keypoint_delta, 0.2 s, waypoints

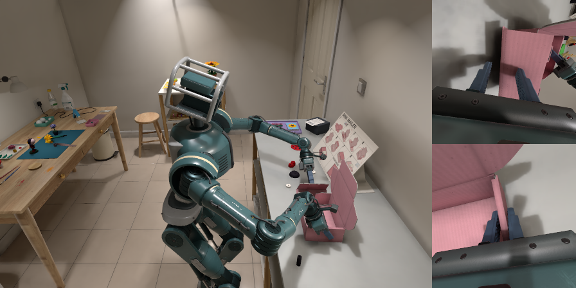R 415 896 802, 56 82 -7, -12 0 -99, 15. L 429 871 1096, 5 70 -72, -23 -69 -69, 45. Base. Camera 935, -3 49 87, 100 5 0

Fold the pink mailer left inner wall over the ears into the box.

R500500500499500496501500505 L497488477501501502499496495 B500500500
